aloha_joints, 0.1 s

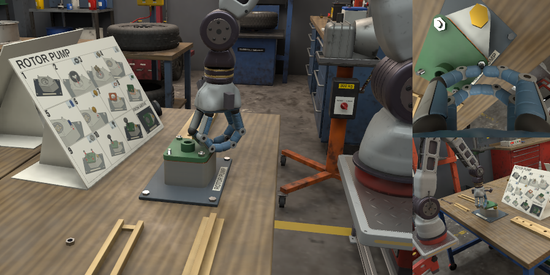R joints -4 14 135 0 30 146, 678 23 72, 2 0 -100, -79 -61 -1, 2, tips 19 -7 130, 18 11 129, -18 4 129, -18 -4 130. Torso joints 344. Base. Camera 554 849 405, 16 -92 -34, -98 -18 1
[-0.063, 0.250, 2.351, -0.007, 0.525, 2.551, 0.02, 0.019, -0.007, 0.130, 0.018, 0.011, 0.129, -0.018, 0.004, 0.129, -0.018, -0.004, 0.130, 0.344, 0.000, 0.000, 0.000]

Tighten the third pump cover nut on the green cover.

[-0.054, 0.251, 2.347, -0.002, 0.530, 2.539, 0.02, 0.019, -0.008, 0.130, 0.018, 0.011, 0.130, -0.018, 0.003, 0.129, -0.018, -0.003, 0.129, 0.344, 0.000, 0.000, -0.001]
